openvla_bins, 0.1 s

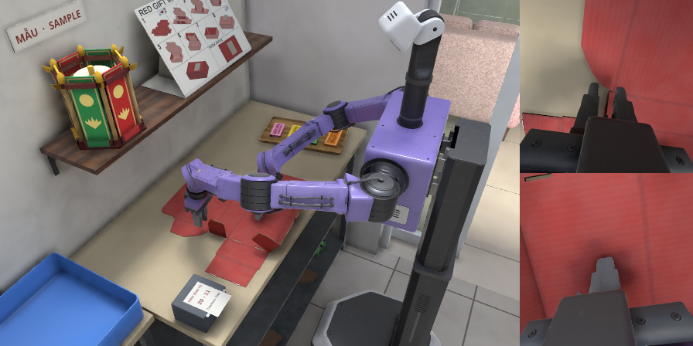R -4 152 1604, -17 90 39, -90 -30 30, 0. L -202 161 1539, -2 76 65, 43 -58 69, 22. Base. Camera 1947, -3 -78 -63

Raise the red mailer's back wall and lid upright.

128 128 128 128 128 128 0 134 126 123 131 126 131 0 128 128 128
